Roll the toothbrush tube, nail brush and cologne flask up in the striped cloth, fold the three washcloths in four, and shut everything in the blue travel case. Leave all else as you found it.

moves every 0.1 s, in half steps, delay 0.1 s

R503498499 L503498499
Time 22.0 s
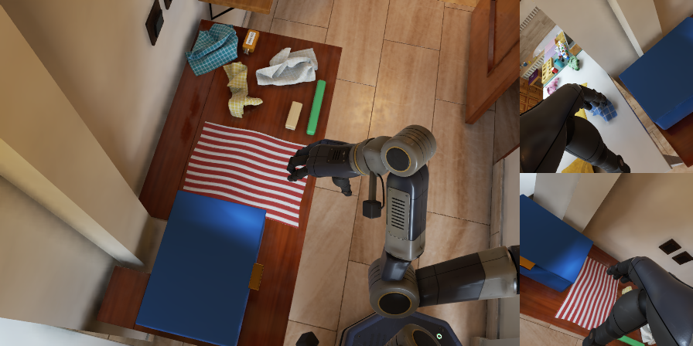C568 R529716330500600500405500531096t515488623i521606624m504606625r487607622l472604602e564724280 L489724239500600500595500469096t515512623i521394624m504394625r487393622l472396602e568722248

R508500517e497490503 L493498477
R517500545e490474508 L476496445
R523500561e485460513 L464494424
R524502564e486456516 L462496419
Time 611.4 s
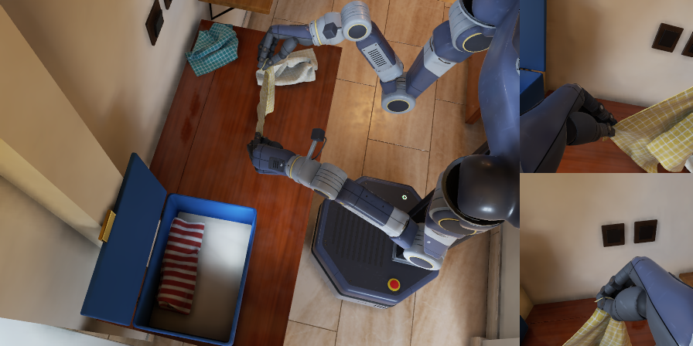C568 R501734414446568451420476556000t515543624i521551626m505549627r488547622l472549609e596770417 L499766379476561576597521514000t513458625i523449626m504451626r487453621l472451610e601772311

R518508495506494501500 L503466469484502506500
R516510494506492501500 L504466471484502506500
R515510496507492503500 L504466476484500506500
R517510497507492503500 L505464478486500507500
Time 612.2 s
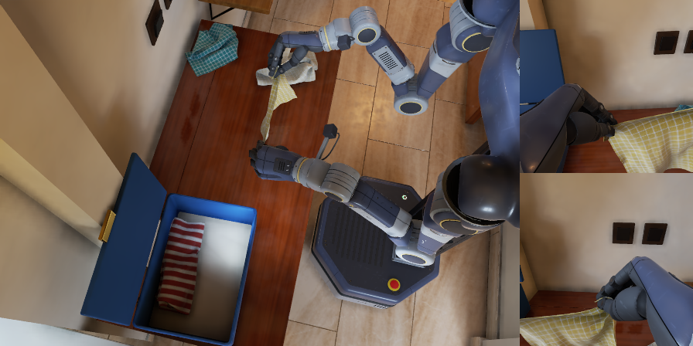C568 R508739412449572453415469543000t515544624i521551626m505549627r488547622l472549609e605772417 L500751367471575560595532505000t513457625i523449626m504451626r487453621l472451610e595772313

R517510497507494503500 L507458485484502506500
R517508497506494501500 L507460485486502507500
R509504500504496500500 L503476488491500505500
R504500502502498501500 L501492494
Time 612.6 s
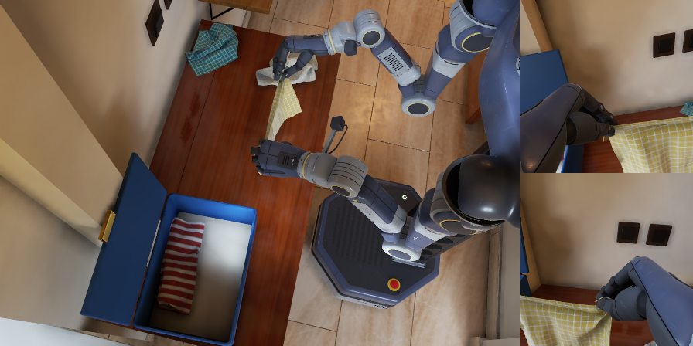C568 R512741410451574454414466537000t515544624i521551626m505549627r488547622l472549609e610772417 L501743364469580552593537500000t513457625i523449626m504451626r487453621l472451610e587772316

hold
hold
hold
hold
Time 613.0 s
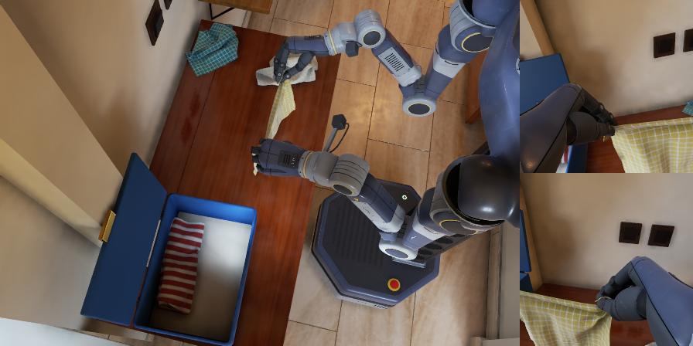C568 R512742410451574454413465536000t515544624i521551626m505549627r488547622l472549609e611772417 L501742363468580551593537499000t513457625i523449626m504451626r487453621l472451610e586772317

R502500505
hold
hold
hold
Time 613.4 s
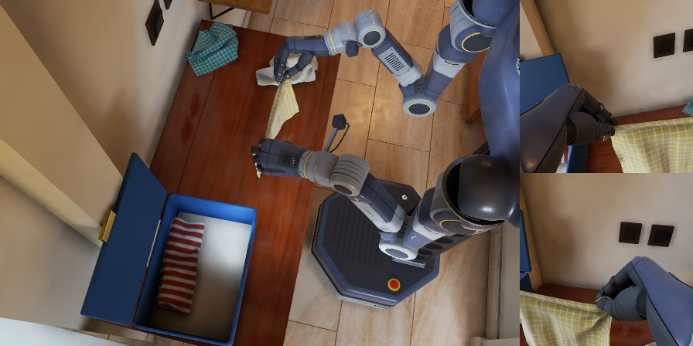C568 R512742410451574454414465536000t515544624i521551626m505549627r488547622l472549609e611772417 L501742363468580551593537499000t513457625i523449626m504451626r487453621l472451610e586772317

hold
hold
R505500502 L504500495500500500500
R523506497506500496500 L523506493496502498500
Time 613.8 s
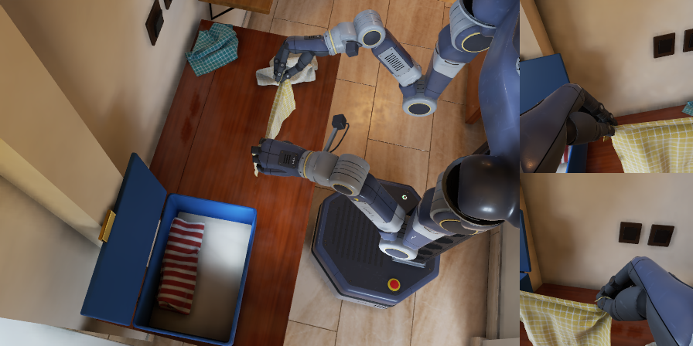C568 R512742410451574454414465536000t515544624i521551626m505549627r488547622l472549609e611772417 L501742363468580551593537499000t513457625i523449626m504451626r487453621l472451610e586772317

R544514491510498493500 L542512490493502497500
R553516489510496492500 L552516491491502496500
R553516489510496492500 L555518490489502495500
R551518488510496492500 L553518489489504495500
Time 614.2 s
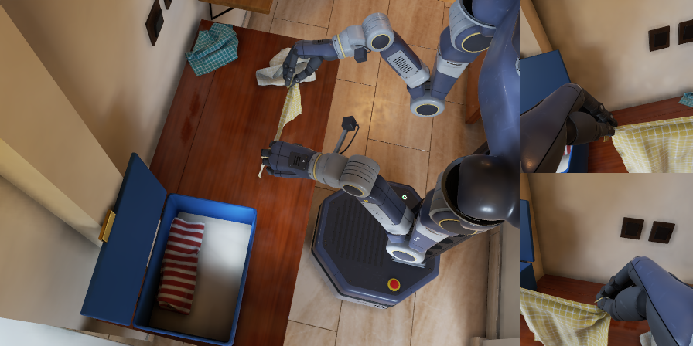C568 R519744408455578457412467533000t515544624i521551626m505549627r488547622l472549609e617772417 L509744362471583547593535496000t513456625i523449626m504451626r487453621l472451610e592772314

R545520488510496492500 L545520492491504496500
R515526496 L516528499495502498500
R485534504 L485534504
R469538510 L469538506
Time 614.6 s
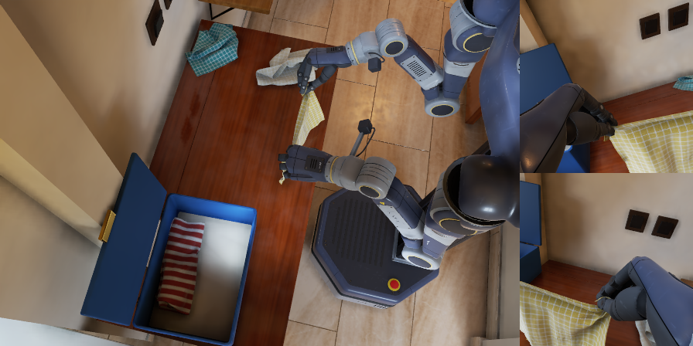C568 R527749406459582461409469529000t515544624i521551626m505549627r488547622l472549609e626772416 L517749360474587542594533492000t513456625i523450626m504451626r487454621l472451610e601772311

R466538511 L464538506
R463534509 L462534507
R460528510 L459530508500500500500
R457528511 L457528507
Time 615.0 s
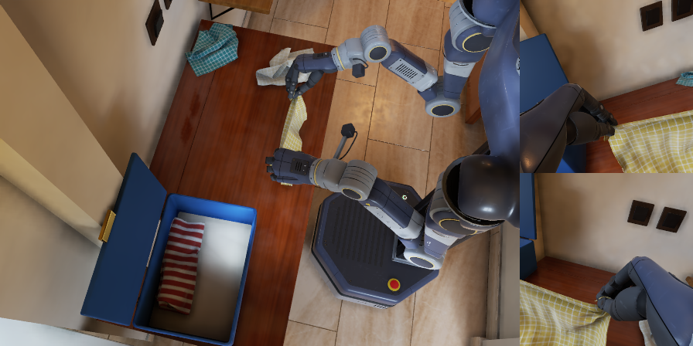C568 R520757408460583460409470529000t515544624i521551626m505549627r488547622l472549609e625772416 L509757362474587542594532491000t513456625i523450626m504451626r487454621l472451610e601772311

R457528511 L457528507
R457528511 L456530509
R457528513 L456528509
R457528513 L457528507
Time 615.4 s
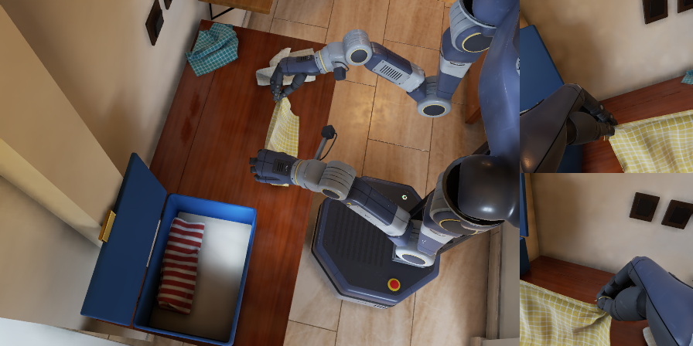C568 R510764410460583460409470529000t515544624i521551626m505549627r488547622l472549609e620772416 L500764364475587542594532491000t513456625i523450626m504451626r487454621l472451610e596772313

R457528511 L457528507
R457526511 L457528507
R458526514 L457526507
R458524514 L456524509
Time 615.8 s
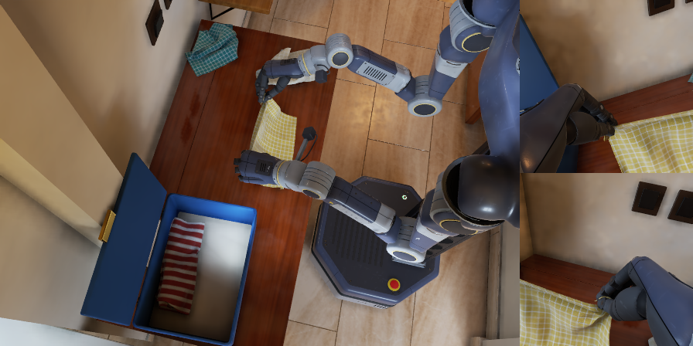C568 R500770412460583460409470529000t515544624i521551626m505549627r488547622l472549609e613772417 L490770366475587542594532491000t513456625i523450626m504451626r487454621l472451610e590772315

R457522511 L456526509
R457524511 L457526507
R457524511 L457524507
R457524513 L457524507
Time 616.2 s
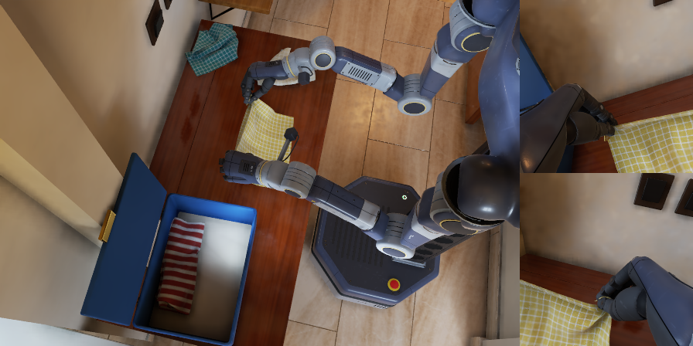C568 R491776414460583460409470529000t515544624i521551626m505549627r488547622l472549609e606772418 L480776369475587542594532491000t513456625i523450626m504451626r487454621l472451610e584772317

R459522512 L460524506
R477512507 L475514502
R494502504 L492504499
hold
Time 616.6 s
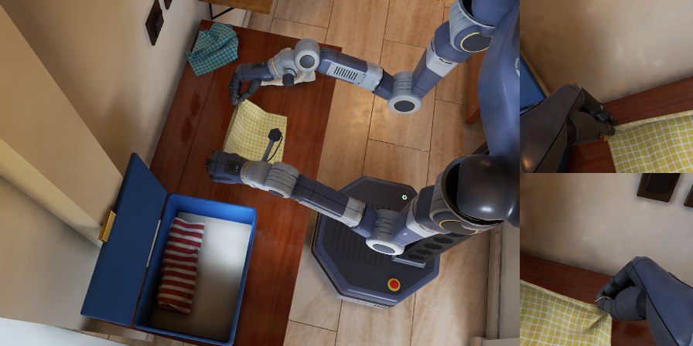C568 R483781416460583460409470529000t515544624i521551626m505549627r488547622l472549609e600771418 L472780371475587542594532491000t513456625i523449626m504451626r487454621l472451610e578771319

hold
R519500498 L518502495
R534502493 L535504492
R539500491 L542502490
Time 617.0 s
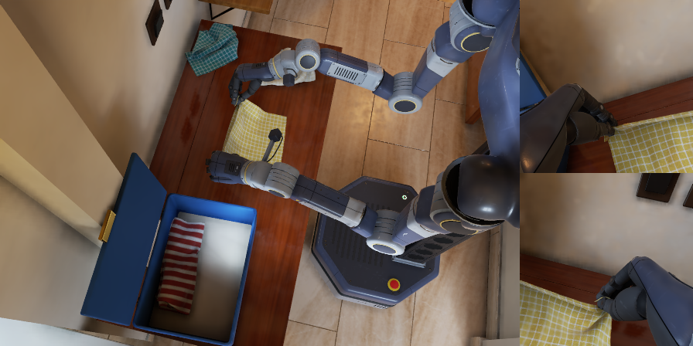C568 R484781416460583461409470529000t515544624i521551626m505549627r488547622l472549609e602771418 L473780370475587542594532491000t513456625i523449626m504451626r487454621l472451610e579771319

R542502490 L542502490
R542512490506500501500 L541512492497498503500
R539520491513500501500 L541522492493498506500
R539524491514502502500 L542526490493498506500
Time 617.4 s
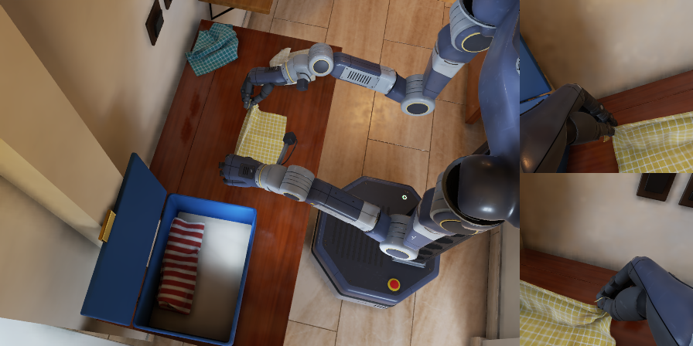C568 R493782414459583462409469529000t515544624i521551626m505549627r488547622l472549609e611772417 L482782368473587541594533491000t513456625i523450626m504451626r487454621l472451610e588772316

R540524490514502502500 L541526492493498506500
R537526491 L536526492
R534526493 L533526491
R533528495 L533528491
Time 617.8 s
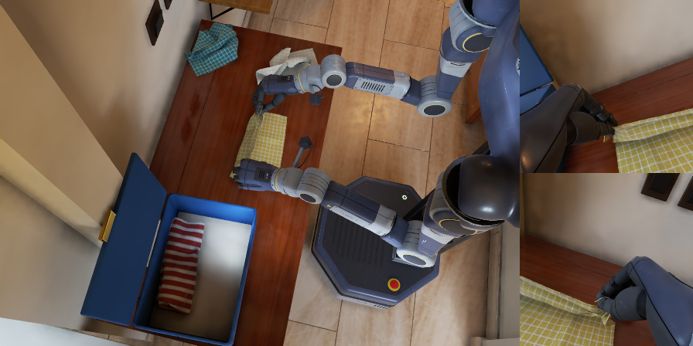C568 R501788412458586470410465527000t515544624i521551626m505549627r488547622l472549609e621772417 L490788367469588536593536491000t513456625i523449626m504451626r487454621l472451610e598772312

R530526496 L530526492
R519514498 L520514496
R507504499 L508504497
hold
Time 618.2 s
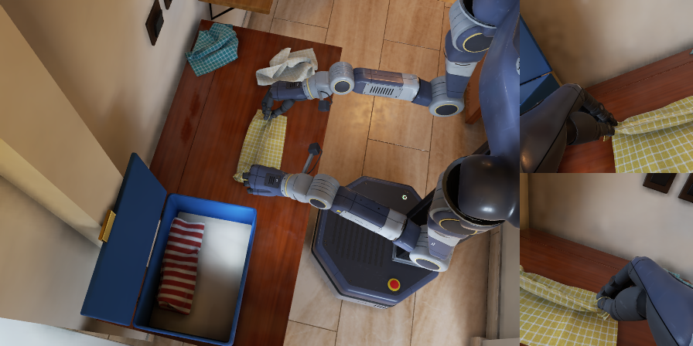C568 R506793411458586470410465527000t515544624i521551626m505549627r488547622l472549609e628771416 L496792365470588536593536491000t513456625i523449626m504451626r487454621l472451610e605771310

hold
R509504500504500500500 L512506497497500501500
R516508499507498499500 L525510494495498502500
R519510498507498499500 L529512494495496502500
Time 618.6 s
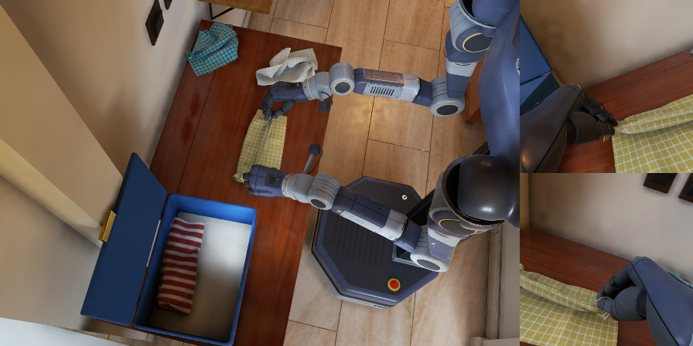C568 R507793410458586471410465526000t515544624i521551626m505549627r488547622l472549609e629771416 L497793365469588535593536490000t513456625i523449626m504451626r487454621l472451610e606771309

R519512498507498499500 L529512494495496502500
R516514499505498498500 L529514494494496499500
R516512499505498498500 L527514493494496499500
R516512499504500500500 L523512493
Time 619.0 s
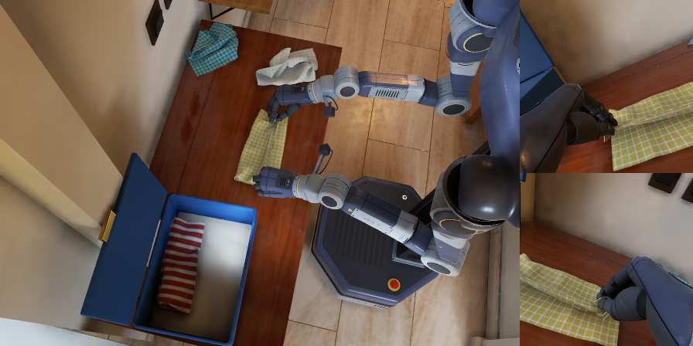C568 R511796410459587474409465523000t515544624i521551626m505549627r488547622l472549609e633770416 L503796364468590530593536491000t513456625i523449626m504451626r487454621l472451610e611769307

R515510500 L520510494
R515512500 L520510494
R515512500 L519512493
R514510498 L519512493
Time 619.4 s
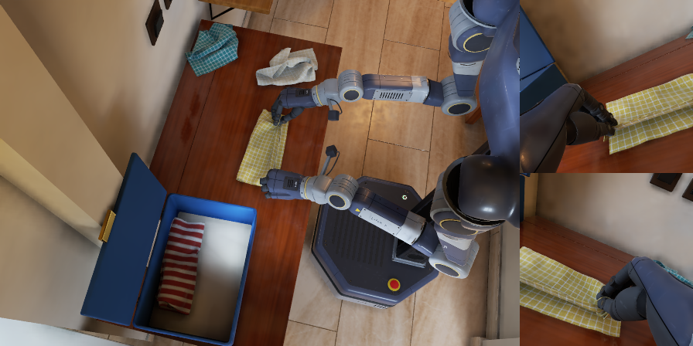C568 R514799409459588475409464523000t515544624i521551626m505549627r488547622l472549609e636770416 L508799363467590529593536491000t513456625i523449626m504451626r487454621l472451610e616768305

R513510499 L518512495
L511508494
R504502502
L502500496500500500500
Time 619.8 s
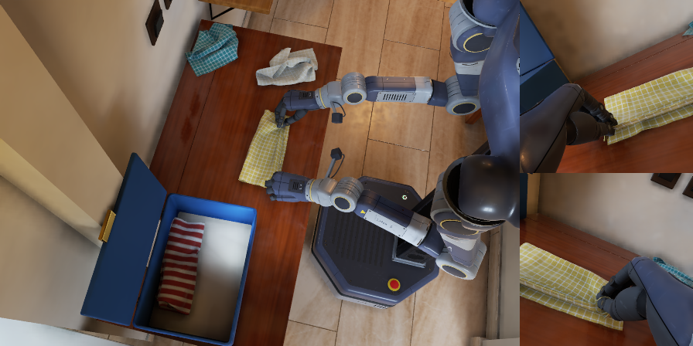C568 R516801409459588475409464523000t515544624i521551626m505549627r488547622l472549609e638769416 L511801362467590529593537491000t513456625i523449626m504451626r487454621l472451610e619767304

hold
Rt504529485i498482492m500489494l500501501 Lt506466484i496520491r500499500
R504498502t503517491i499491496m499498496r499507501l498507502 L503498497t504479491i497510496m501501498r499492501l499494501
R507496503t500493499i500510500m498512499r499519501l498518502 L506498496t502505499i499490500m500487500r499480502l498482501
R507496503t499478500i499521500m497524499r499526500l499525500 L507496494t502526500i500477500m499478500r498471502l499475500
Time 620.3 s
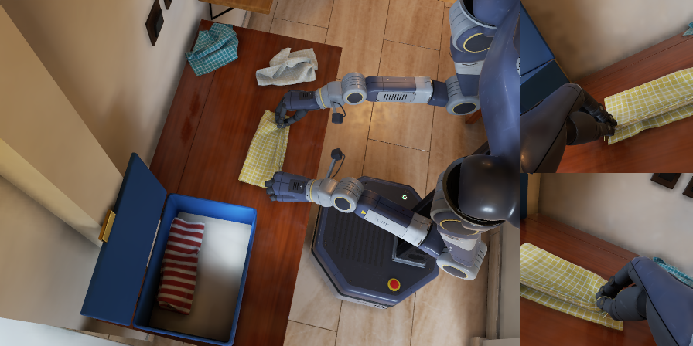C568 R516801409459588475409464523000t516544624i523551626m508550627r488548622l472551610e639769416 L511801362467590529593537491000t513456625i522449626m504451626r487452622l472450610e619767304

R507496503t499471501i499521500m499521500r500520500l500521499 L507496494t502526499i499477499m500476499r501481500l501477499
R506494501t499476501i499517499m499512499r501509499l502512498 L508496497t501523499i499485498m501484499r502493498
R506494501t499490500m500507499r501506499l502506499 L507496499t500509499i499493499m501492500r502496498l502494499
R510494502 L509494495
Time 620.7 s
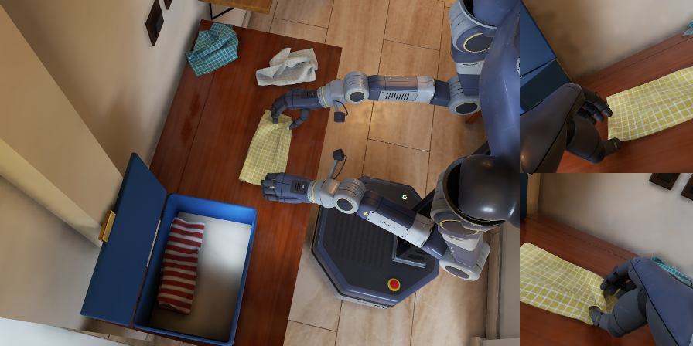C568 R518800409459588476409464523039t515519624i521573626m504572626r487573622l471576610e640768416 L512800361467590529593536491039t515480624i521426625m504426625r487427623l472423610e620766304

R515492507t500501500i500501500m500503500 L511492494
R516492509 L512492492
R516492509 L512492492
R514492508 L512492492
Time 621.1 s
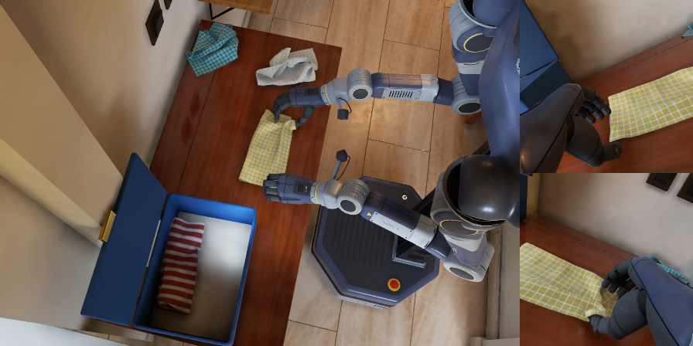C568 R520798411459588476409464523045t515517624i521577625m504576625r488577621l473579609e642767416 L514799360467590529593536491045t515483624i521424625m504423625r488423622l473422609e623765303

R514490508501500498500 L510490493
R509480509502498495500 L505480494498502495500
R503468512503496488500 L500470496494506489500
R499464513505496485500 L495464496493506486500
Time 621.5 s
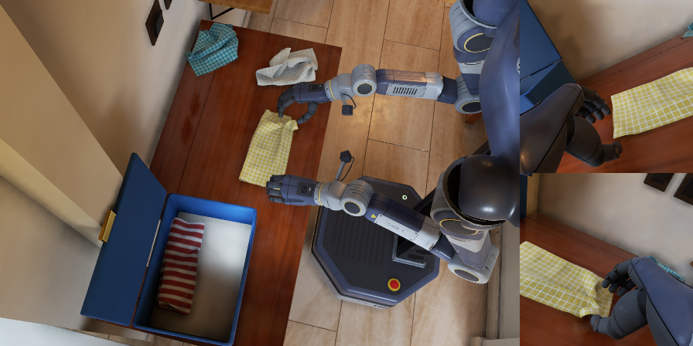C568 R523796413461589476409466522045t515517624i521577625m504576625r488577621l473579609e644767416 L516796359469591528593535491045t515483624i521424625m504423625r488423622l473422609e624764302

R499464513505496485500 L495462496495506487500
R501464513505496485500 L495462496495506487500
R501466512504496486500 L497466497495506487500
R501480507501498492500 L501478498497504492500
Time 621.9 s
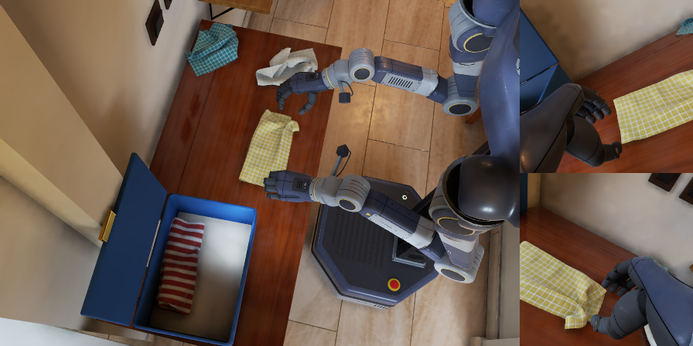C568 R523788416473594478405476518045t515517624i521577625m504576625r488577621l473579609e636770416 L515788358480595525596525485045t515483624i521424625m504423625r488423622l473422609e616767303

R501492503
hold
L503500499500500500500
R503502497500502500500t500505500i500496500m500496500r500496500l500497500
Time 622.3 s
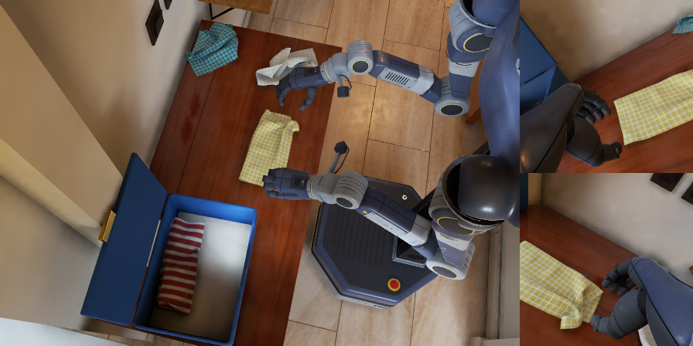C568 R523785417476595479404480517045t515517624i521577625m504576625r488577621l473579609e632770416 L515785357484596524596521483045t515483624i521424625m504423625r488423622l473422609e613769304

R510506492501510503500i500495500m500495500r500495500l500496500
R518508484501518507500l500496500
R523508478500522509500t500507499i500497500m500499500
R523508478500522511500t500501500m500499500 L503498499
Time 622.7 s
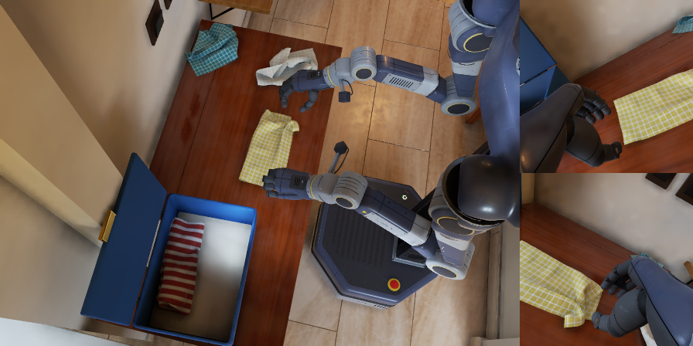C568 R525787415473594481406477524036t515521624i521572625m504572625r488572621l473575609e638769416 L515786357484596524596521482045t515483624i521424625m504423625r488423622l473422609e613769305

R521510479500522511500t500506499i500496500m500498500
R521510479500522509500t500498500i501500500m500499500e536484503
R521510479500522509500
R521508479500522509500t500496501i500502500m500501500
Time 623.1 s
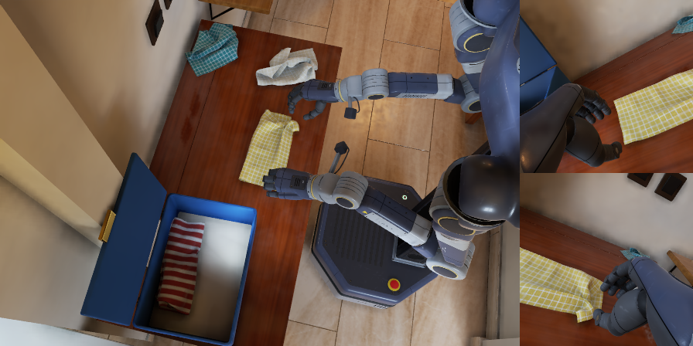C568 R529789411463592487413471540029t515526624i521569625m504570625r488572621l473574609e647765417 L515785357484596524596521483045t515483624i521424625m504423625r488423622l473422609e613769305

R512504488
hold
R502498501
hold
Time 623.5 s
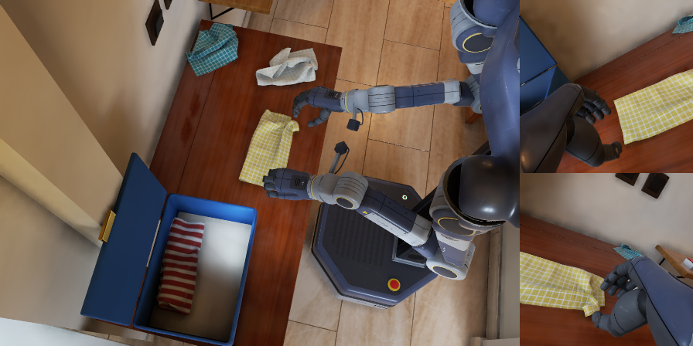C568 R531790408458590490418467548034t515522625i521571625m504571625r488572621l473574609e651764416 L515785357484596524596521483045t515483624i521424625m504423625r488423622l473422609e613769305

R501498503t500497500i500503500m500503500r500503500l500503500 L501498503500502500500t500499500r500502500l500502500
R502496514500494500500 L502498510496514500500t500493499i500502500m500502499
R503492528501484498500 L505500518492526503500t500498500m500502500
R504490535502480496500t500499500 L506500520492530503500t500493499i500503500
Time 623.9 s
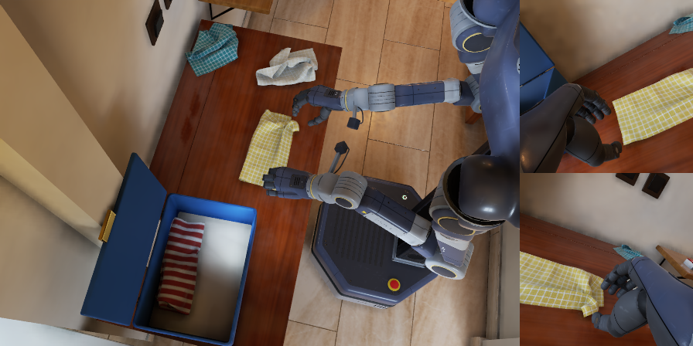C568 R531789409459590490418468546038t515520625i521573625m504573625r488574621l473576609e651763416 L515785358485596524595520478043t515482624i521424625m504424625r488425622l473423609e612769305

R506488536500482496500 L505498522492530503500t500502501i500500501
R505488533499482497500 L505498522492532503500
R503488532501482498500 L505498522492532503500t500503501
R505488533502482496500 L506498520492530503500t500501500
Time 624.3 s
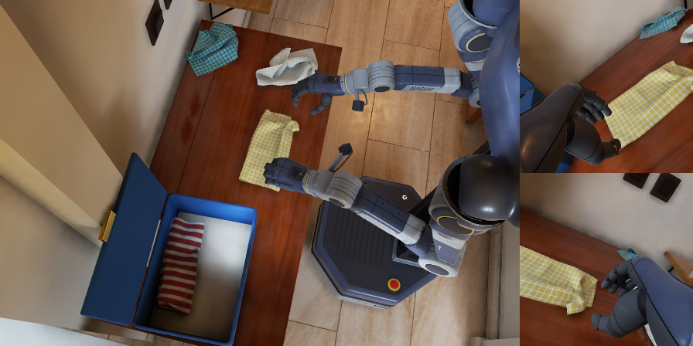C568 R532787417463592484411470534040t515519625i521574625m504574625r488575621l473577609e652763420 L516785363488597521587520455040t515480624i521425626m504425625r488425622l473423609e608770306

R505488533502480496500 L506500520490530502500
R503488532499480497500 L505500522490530502500
R503488532499482497500 L505498522492530503500
R505488533502482496500 L506498520492532503500
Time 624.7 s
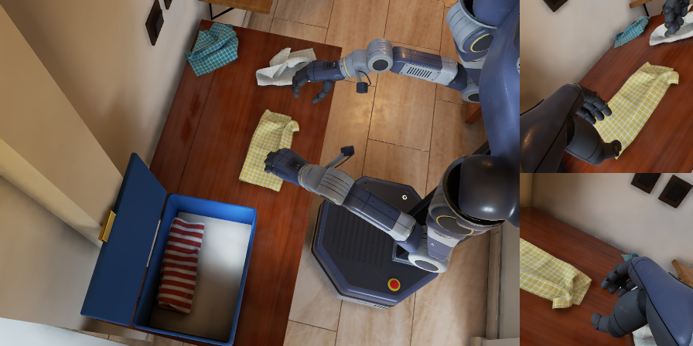C568 R533785424468593480406472520040t515519625i521574625m504574625r488575621l473577609e649764423 L517785368491598516573518434041t515481624i521425626m504425625r488425622l473423609e603771309

R505488533502482496500 L506498520492532503500
R504488530502480496500 L506500520493530501500
R504488530502480496500 L508500521493530501500
R503488532499482497500 L506500520490530502500
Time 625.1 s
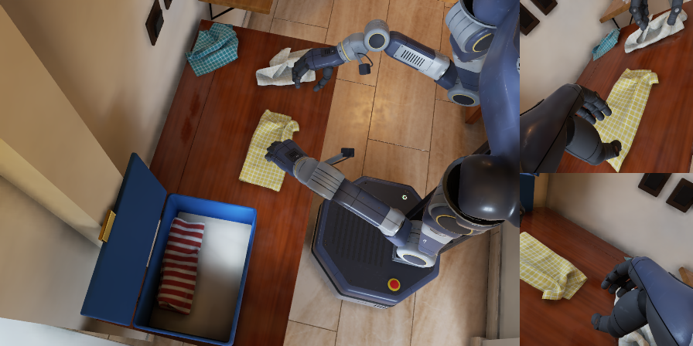C568 R534782431474594476403474506040t515519625i521574625m504574625r488575621l473577609e641768422 L518785373492599512555515418041t515481624i521425626m504425625r488425622l473423609e596772313

R505490533499482497500 L505498522492530503500
R505492528503484497500 L508500526494528504500
R503496521503486497500 L511504529495526506500
R502498521503488497500 L513506530497524507500
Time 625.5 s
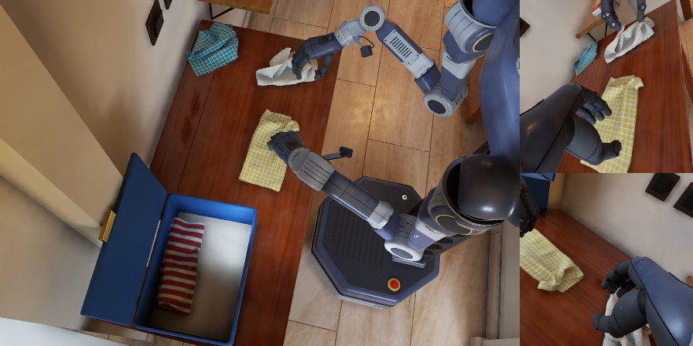C568 R534780438479594474403476492040t515519625i521574625m504574625r488575621l473577609e626772416 L519786378492599508534510407041t515481624i521425626m504425625r488425622l473423609e590772317

R502496521503488499500 L512506532497524507500
R502496521503486499500e412496476 L510506531497524507500
R502496521503486499500e412490480 L510506531497524507500
R502496521503488497500 L511504529498524505500
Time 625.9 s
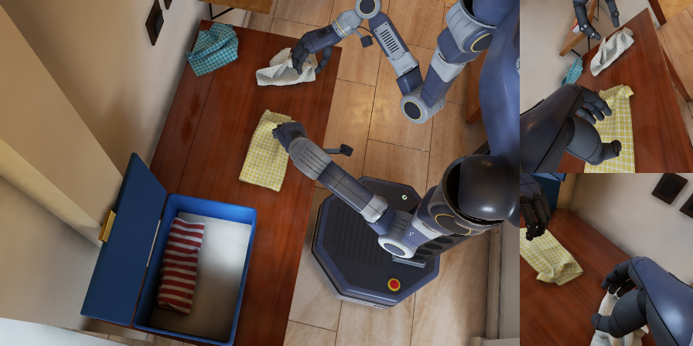C568 R535780443483595474404477482040t515519625i521574625m504574625r488575621l473577609e609772411 L522787385488599507515508401041t515481624i521425626m504425625r488425622l473423609e586772318

R502494521503488497500 L513504530498526505500
R502494521503486499500 L512506532497526507500
R502496521503486499500 L510506531499524508500
R502496521503488499500 L511506529499524508500
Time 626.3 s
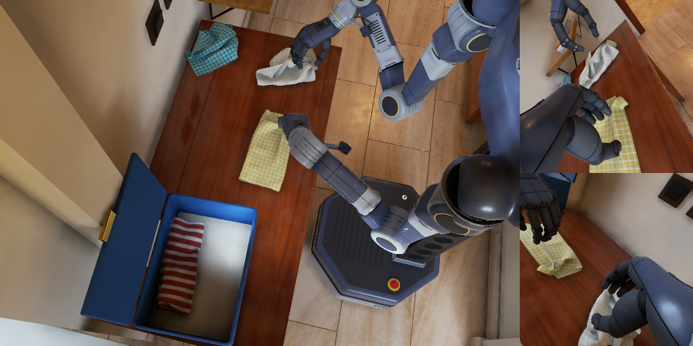C568 R535779448487596474406479472040t515519625i521574625m504574625r488575621l473577609e594769411 L524789392484599507495506400041t515481624i521425626m504425625r488425622l473423609e582771321

R502496521503488497500 L513506530497524507500
R502494521505488498500e472490527 L513504530497524507500
R501494522504488500500e487496534 L511504529497524507500
R501494522503488499500e503500543 L511506529498524505500
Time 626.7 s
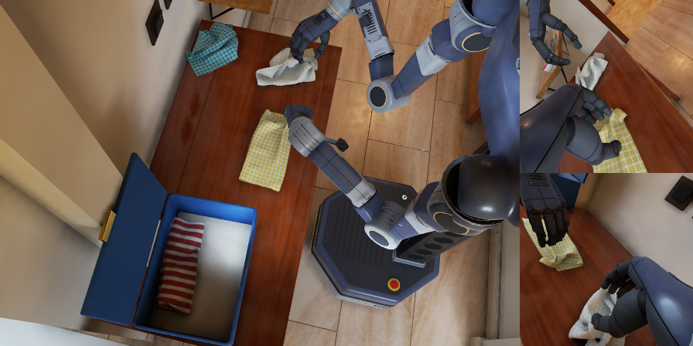C568 R535779453490596475409481462040t515519625i521574625m504574625r488575621l473577609e587767416 L526790399480598508476503403041t515481624i521425626m504425625r488425622l473423609e578770324

R502496519503488499500e514504546 L511506529498522505500
R504498511e514504528 L506502516498514504500
R504500502500498500500 L503498503
hold
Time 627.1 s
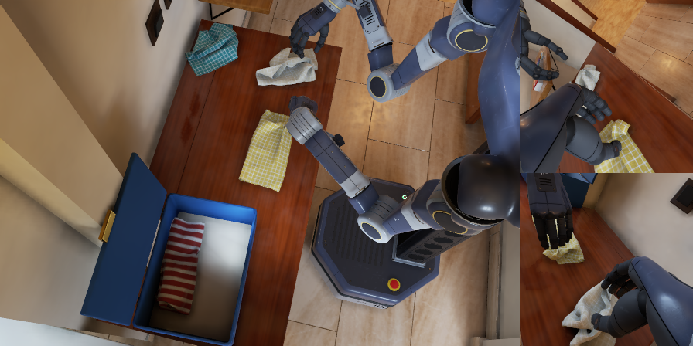C568 R535778458493597476412483455040t515519625i521574625m504574625r488575621l473577609e589767424 L527791405478597509461500408041t515481624i521425626m504425625r488425622l473423609e575769327

hold
hold
hold
R500498500 L499500497
R498498499 L499498497
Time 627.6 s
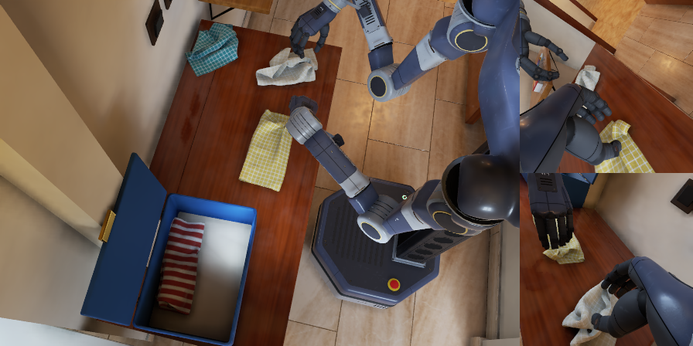C568 R535778458493597476412483455040t515519625i521574625m504574625r488575621l473577609e589767424 L527791405478597509461500408041t515481624i521425626m504425625r488425622l473423609e575769327

R499498497
hold
hold
L501512507497498497500t500503500i500497500m500497500r500497500l500497500
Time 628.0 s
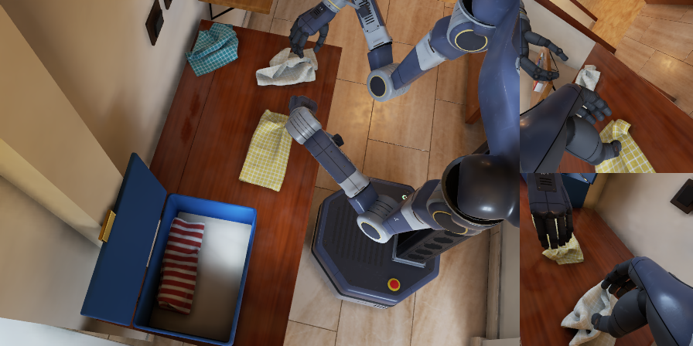C568 R535778458493597476412483455040t515519625i521574625m504574625r488575621l473577609e588767424 L527791405478597509461500408041t515481624i521425626m504425625r488425622l473423609e575769327

L501524513497496492500
L499526517496496489500m500498500
L500526515496496489500
L501522507
